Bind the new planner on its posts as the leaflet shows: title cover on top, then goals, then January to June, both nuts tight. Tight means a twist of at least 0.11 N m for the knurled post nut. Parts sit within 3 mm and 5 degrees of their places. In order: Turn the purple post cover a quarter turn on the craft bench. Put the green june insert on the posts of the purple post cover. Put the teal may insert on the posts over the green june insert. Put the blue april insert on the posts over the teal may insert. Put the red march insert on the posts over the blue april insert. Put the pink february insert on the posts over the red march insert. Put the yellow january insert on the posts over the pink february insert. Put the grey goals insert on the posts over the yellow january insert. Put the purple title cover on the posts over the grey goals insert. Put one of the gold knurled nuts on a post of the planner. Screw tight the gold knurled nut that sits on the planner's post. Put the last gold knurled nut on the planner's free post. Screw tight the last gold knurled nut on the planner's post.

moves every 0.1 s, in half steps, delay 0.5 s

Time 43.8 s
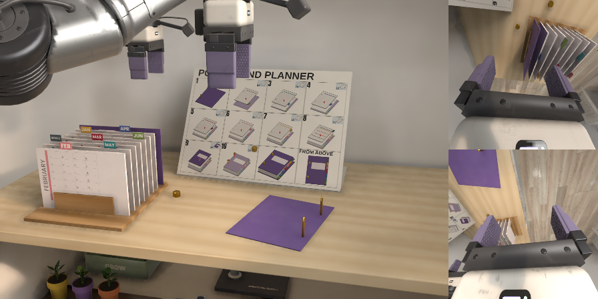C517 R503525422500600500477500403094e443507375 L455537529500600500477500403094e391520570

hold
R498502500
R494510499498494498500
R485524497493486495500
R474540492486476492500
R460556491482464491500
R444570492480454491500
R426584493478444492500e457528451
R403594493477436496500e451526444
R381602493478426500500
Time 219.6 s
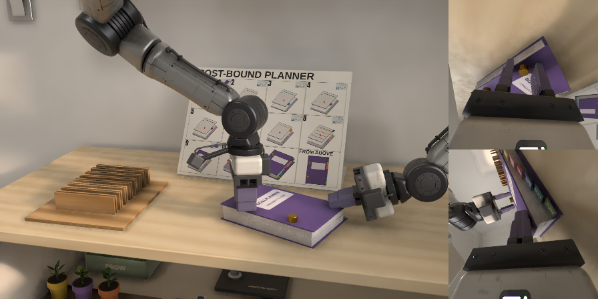C517 R553593468408533520532595493000e639509453 L510594467500600500491500600034e444505488

R554474486500500502540 L496464491500408500500
R539480491500500502540 L494464487500408500540
R524486496500500502540 L491466483500408500540e469542451
R514494498500500500540 L491468483500408500540
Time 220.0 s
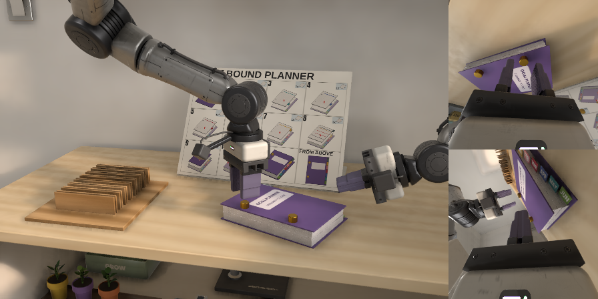C517 R558582467408533520532594493000e645501453 L510586467500600500452500588034e439506487

R506498499500500500540 L491468483500406500540
R502500500500500500540 L491468483500406502540
R500500500500500500537 L493466483500408502540
L493470483500408500540
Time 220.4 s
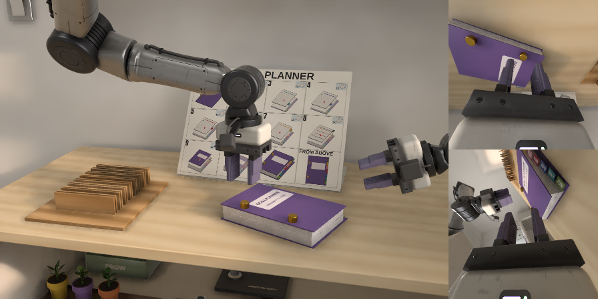C517 R568577465408533520532594493035e650491454 L509579465500600500409500541034e432512480

L494476487500408500500
L495488493500428500500
L499494496500462500500
hold
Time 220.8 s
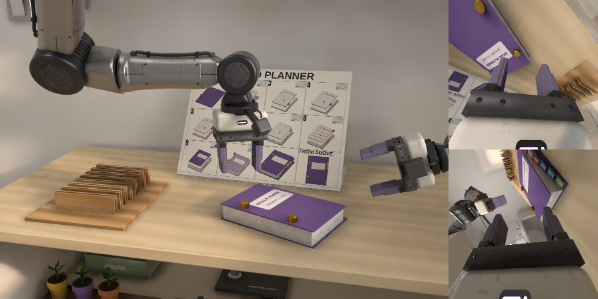C517 R569576464408533520532595493071e651489454 L507572461500600500403500476058e426520469

L500500500
hold
hold
hold
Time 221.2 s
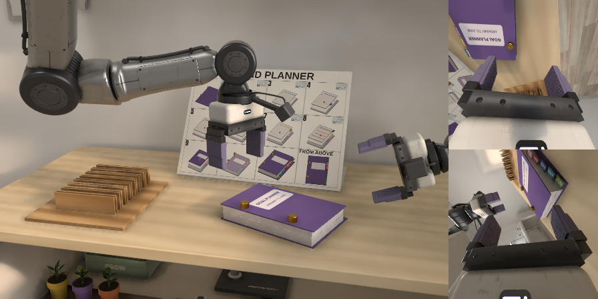C517 R569577464408533520532594493094e651489454 L506567459500600500431500428093e425528458

hold
hold
hold
hold
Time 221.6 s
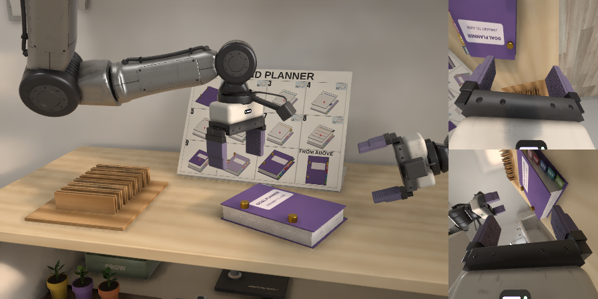C517 R569577464408533520532594493094e651489454 L506567459500600500432500427094e425528458

hold
hold
hold
hold
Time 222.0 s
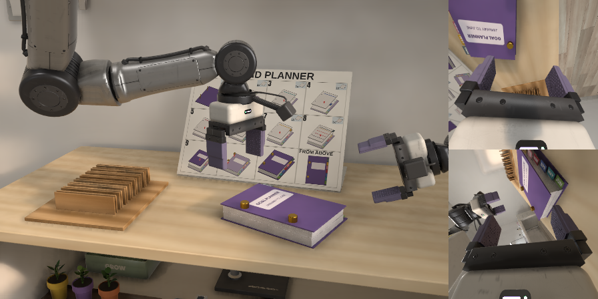C517 R569577464408533520532594493094e651489454 L506567459500600500432500427094e425528458

done
